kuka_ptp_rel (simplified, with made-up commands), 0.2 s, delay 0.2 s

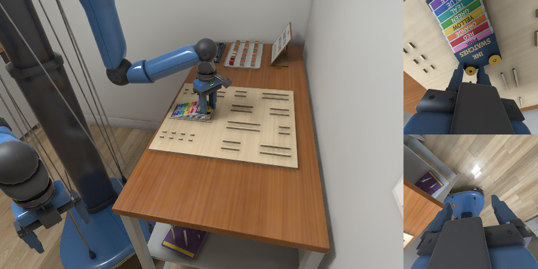R joints -7 9 105 0 -114 7, 474 -166 90, 0 0 -100, 0 -100 0, 94. L joints 43 -5 116 0 -111 135, 308 429 63, 0 0 -100, 3 100 0, 34. Torso joints 730. Base. Camera 940 -117 626, -60 48 -64, 66 75 -5

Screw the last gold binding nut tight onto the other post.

R: PTP_REL {A1 0.04, A2 -0.04, A3 0.05, A4 0.02, A5 0.00, A6 -0.04}
L: PTP_REL {A1 -0.34, A2 -0.21, A3 0.20, A4 -0.47, A5 0.05, A6 1.07}
L: GRIP(14.7)
